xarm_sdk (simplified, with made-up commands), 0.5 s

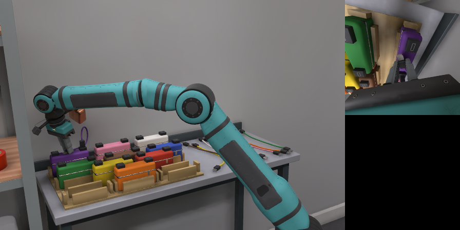R 867 391 111, 3 -28 -96, 99 10 0, 19. Base. Camera -441 1145 645, 67 -69 -27, -72 -69 -3
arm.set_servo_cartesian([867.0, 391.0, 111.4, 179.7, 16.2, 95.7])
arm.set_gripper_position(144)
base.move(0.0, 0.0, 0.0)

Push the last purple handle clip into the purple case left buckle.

arm.set_servo_cartesian([867.4, 390.9, 111.3, 179.7, 16.1, 95.6])
arm.set_gripper_position(260)
base.move(-0.1, -0.1, 0.0)
